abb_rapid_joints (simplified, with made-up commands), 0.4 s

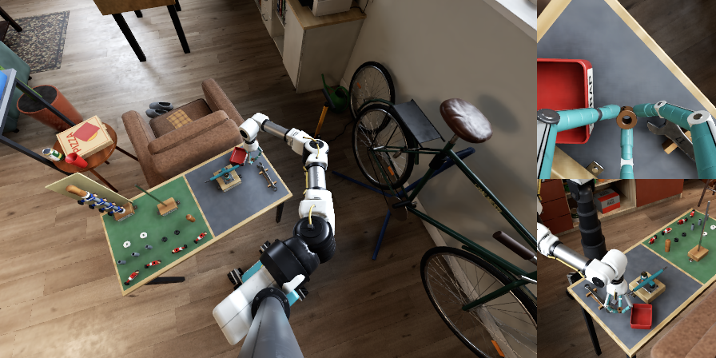R joints 61 49 -72 62 -105 77 4, 602 -376 44, 0 0 -100, -99 -13 0, 18, tips 0 -15 199, 13 8 199, -15 9 199. Torso joints 403. Camera 36 -48 1166, 33 -26 -91, -63 -78 0
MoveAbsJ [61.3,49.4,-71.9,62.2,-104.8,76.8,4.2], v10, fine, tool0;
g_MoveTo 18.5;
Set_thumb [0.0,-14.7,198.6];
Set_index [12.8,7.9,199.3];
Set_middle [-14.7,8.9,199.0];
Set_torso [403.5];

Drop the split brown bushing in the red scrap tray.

MoveAbsJ [66.4,40.9,-71.7,51.3,-105.8,80.0,3.6], v150, fine, tool0;
g_MoveTo 4.0;
Set_thumb [0.0,1.2,192.8];
Set_index [-9.4,-5.3,189.7];
Set_middle [7.2,-4.1,189.5];
